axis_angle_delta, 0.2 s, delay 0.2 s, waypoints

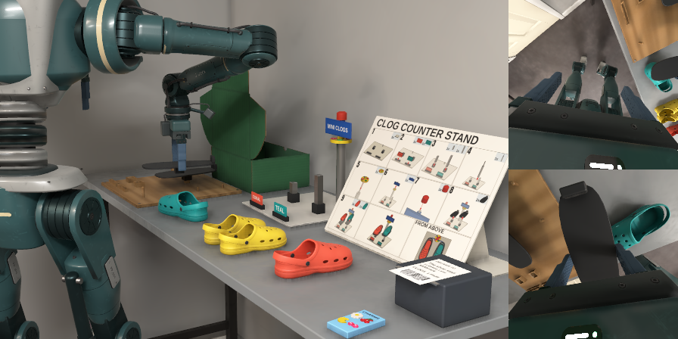R 329 -245 920, 0 1 -100, -87 -50 0, 77. L 272 51 1077, 0 0 -100, 0 -100 0, 110. Base. Camera -1414 -900 1294, 95 24 -21, 25 -97 -1

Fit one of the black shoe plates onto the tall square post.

right position: 0.0 0.0 0.0; rotation: 0.12 -0.16 0.98 0.4; gripper: 6.7
left position: 0.0 0.0 0.0
base: 0.0 -0.1 -8.1
